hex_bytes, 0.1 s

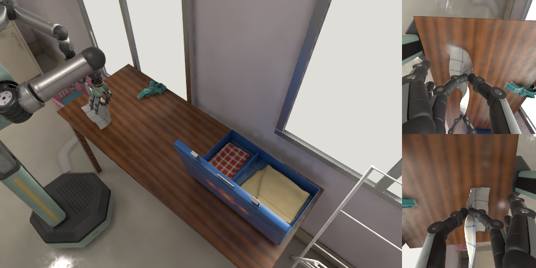R -554 1281 1183, 0 100 -1, -68 -1 -73, 0, tips 0 -11 145, 23 78 145, 0 5 147, -23 78 145. L -713 1257 1343, 9 99 -7, 68 -1 73, 0, tips 0 7 146, 23 -78 145, 0 -8 148, -23 -78 145. Base. Camera 1452, 0 80 60, 100 0 0

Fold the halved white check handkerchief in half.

7FA7A784B800800800FFF80080080080080080080080080080080080080A857849800800800FFF800800800800800800800800800800800800800800800
